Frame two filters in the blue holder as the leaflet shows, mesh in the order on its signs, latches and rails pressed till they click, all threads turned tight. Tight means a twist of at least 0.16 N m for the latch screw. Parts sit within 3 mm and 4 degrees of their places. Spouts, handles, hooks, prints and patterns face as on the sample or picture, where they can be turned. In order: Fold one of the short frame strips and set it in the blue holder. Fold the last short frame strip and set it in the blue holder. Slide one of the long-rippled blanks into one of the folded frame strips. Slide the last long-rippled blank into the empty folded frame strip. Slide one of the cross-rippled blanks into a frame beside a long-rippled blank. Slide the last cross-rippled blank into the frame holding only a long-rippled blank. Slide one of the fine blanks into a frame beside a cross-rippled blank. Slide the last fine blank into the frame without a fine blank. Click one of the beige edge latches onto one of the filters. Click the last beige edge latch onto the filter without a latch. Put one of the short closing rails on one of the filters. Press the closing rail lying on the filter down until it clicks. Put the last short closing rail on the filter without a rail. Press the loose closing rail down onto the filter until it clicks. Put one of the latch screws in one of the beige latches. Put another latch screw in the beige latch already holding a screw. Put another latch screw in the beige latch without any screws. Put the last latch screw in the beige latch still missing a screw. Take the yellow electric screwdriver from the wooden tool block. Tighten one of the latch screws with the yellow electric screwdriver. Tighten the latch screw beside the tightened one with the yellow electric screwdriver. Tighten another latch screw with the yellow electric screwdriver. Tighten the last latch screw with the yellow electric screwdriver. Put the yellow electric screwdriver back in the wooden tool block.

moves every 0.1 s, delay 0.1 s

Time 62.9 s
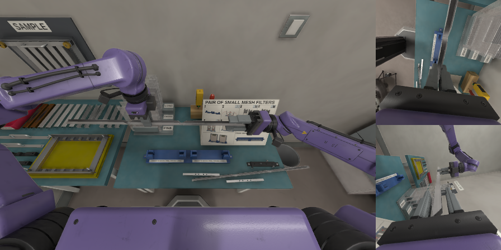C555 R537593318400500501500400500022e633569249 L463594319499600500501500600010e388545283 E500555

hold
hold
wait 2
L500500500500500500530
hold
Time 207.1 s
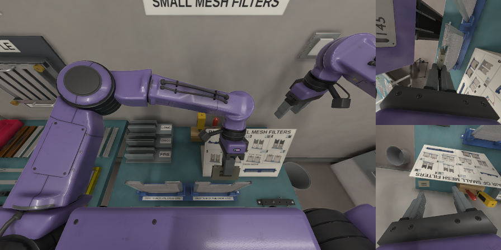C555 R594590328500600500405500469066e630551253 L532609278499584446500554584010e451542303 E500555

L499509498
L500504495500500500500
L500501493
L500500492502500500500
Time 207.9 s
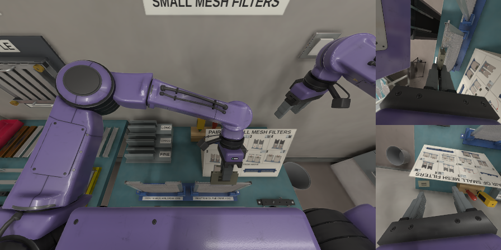C555 R594590328500600500405500469066e630550253 L532612274500589455500545589010e452537300 E500555

L500500494525500500500e509466477
L500499494525501500500
L499498494524500500500
L499499495523500500500
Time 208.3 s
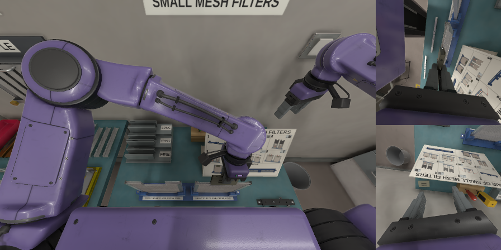C555 R594591328500600500405500469066e630551253 L532612272500598482500518598010e455525292 E500555

L500502497516500500500
L500506500509500500500
L500506502
hold
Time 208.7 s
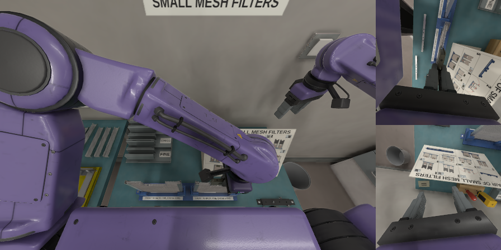C555 R594591328500600500405500469066e630551253 L532613272500600500500500600010e459520286 E500555

hold
hold
hold
hold
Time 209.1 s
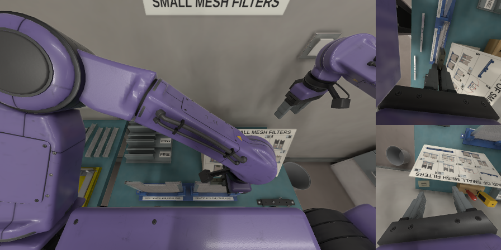C555 R594591328500600500405500469066e630551253 L532613272500600500500500600010e459520285 E500555

L500508500
L500517500
L500523500
L500524500e509510505
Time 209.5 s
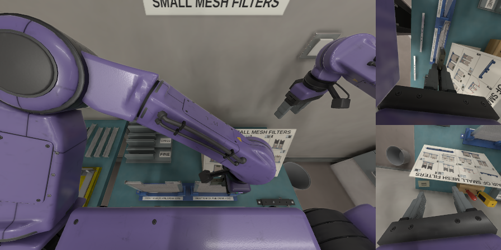C555 R594591328500600500405500469066e630551253 L532616272500600500500500600010e460521286 E500555

L500521500
L499518500
L499515500
L499513500
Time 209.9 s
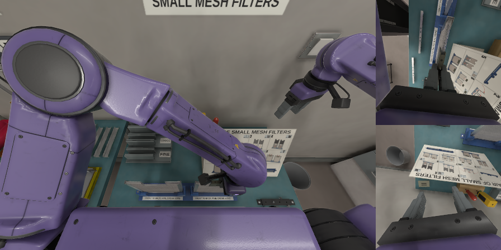C555 R594590328500600500405500469066e630551253 L532623272500600500500500600010e463523287 E500555

L499513500
hold
hold
hold
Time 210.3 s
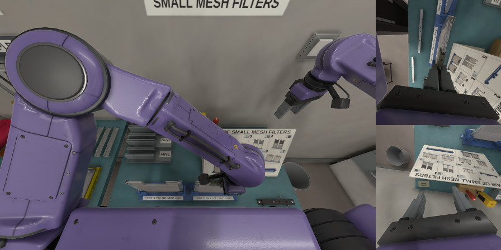C555 R595590328500600500405500469066e630551254 L533623272501600500500500600010e463524288 E500555

hold
L499510500
L499507500
L499503500
L499500500
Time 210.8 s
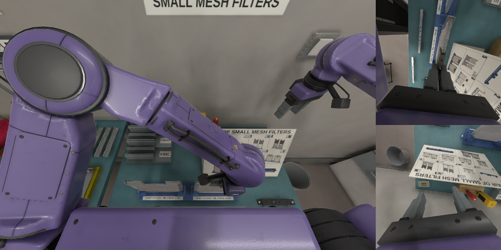C555 R594590328500600500405500469066e630551253 L533623272501600500500500600010e463523287 E500555

L499496500
L499493500
hold
hold
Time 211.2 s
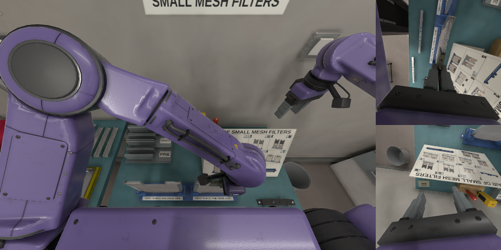C555 R594590328500600500405500469066e629550253 L532622272501600500500500600010e462523287 E500555

hold
hold
L500503500
L500507500
L499507500
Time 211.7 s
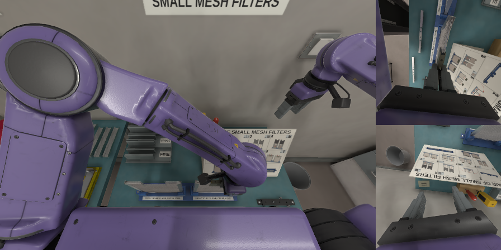C555 R594590328500600500405500469066e630550253 L532622272500600500500500600010e462523287 E500555

hold
hold
hold
hold
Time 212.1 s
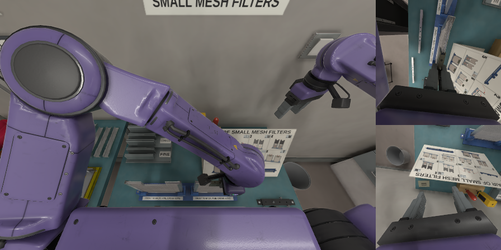C555 R594590328500600500405500469066e630551253 L532623272501600500500500600010e463523287 E500555

L500501500500500501516
hold
hold
hold
hold
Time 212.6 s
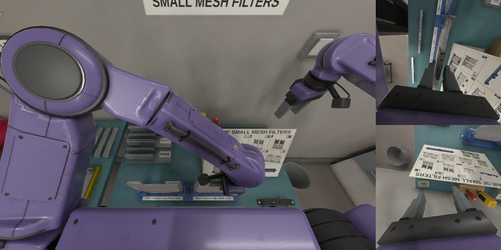C555 R594590328500600500405500469066e630551253 L532623272500600500500500600026e463523287 E500555

hold
R505518508 L500487500
R510536516 L500475500e489493499
R515550522 L500464500e484490498
R516554524 L500464500
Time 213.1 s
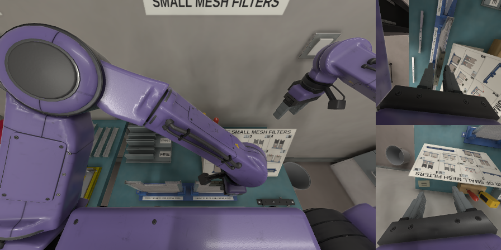C555 R596597331500600500405500469066e630552255 L532619272500600500500500600026e460521287 E500555

R516555525 L500474500
R516555524
R516555524501506499500
R516555525501512498500
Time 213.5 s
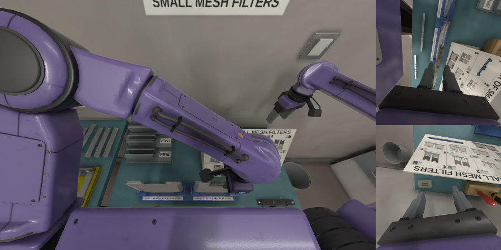C555 R602616339500600499405500470066e628554261 L532611272500600500500500600026e458519285 E500555

R517555525501518498500e491507525
R517555525502520498500
R516555525502521498500 L499500500
R515552523502524498500
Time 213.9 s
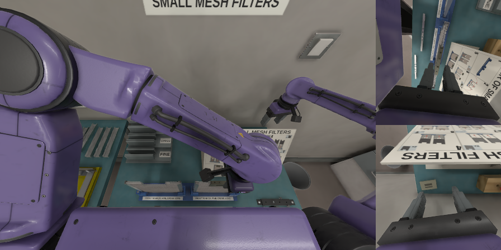C555 R607634347502600500401502489066e624556270 L532611272500600500500500600026e458519285 E500555

R511537516502535498500
R506519509503547499500e493501511
R502506503504557499500e496496505
R500500501504560500500e496493504
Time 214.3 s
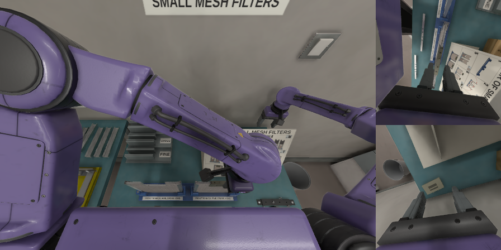C555 R611646352504600500403504523066e621557276 L532611272500600500500500600026e457519285 E500555

R500499500503561500500
R500503501503559500500e494492506
R504520506502549500500
R507541511502537499500
